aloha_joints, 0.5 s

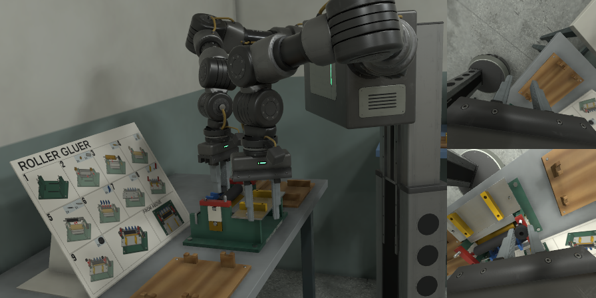R joints 102 -15 -114 90 -63 12 -120, 433 80 155, 0 0 -100, 71 71 -1, 26. L joints 111 63 -119 128 -76 1 58, 390 401 187, 0 0 -100, 100 -9 0, 38. Torso joints 789. Base. Camera 571 1337 527, -12 -97 -21, -99 13 -7
[1.935, 1.100, -2.085, 2.240, -1.328, 0.010, 1.014, 0.35, 1.778, -0.255, -1.984, 1.574, -1.106, 0.205, -2.096, 0.24, 0.789, 0.000, 0.000, 0.000]

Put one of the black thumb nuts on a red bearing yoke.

[1.935, 1.100, -2.086, 2.239, -1.328, 0.011, 1.013, 0.35, 1.766, -0.272, -1.984, 1.577, -1.102, 0.185, -2.082, 0.14, 0.789, 0.000, 0.000, 0.000]
